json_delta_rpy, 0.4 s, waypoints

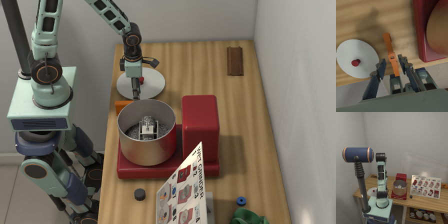R 332 71 107, 0 0 -100, 0 -100 0, 44. Base. Camera 476 -1382 1453, -1 71 -71, 100 -1 -3

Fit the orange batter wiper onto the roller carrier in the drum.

{"arm": {"position": {"x": -0.6, "y": -1.1, "z": -27.2}}, "base": {"forward": 0.0, "left": 0.1, "turn_left": 0.0}}
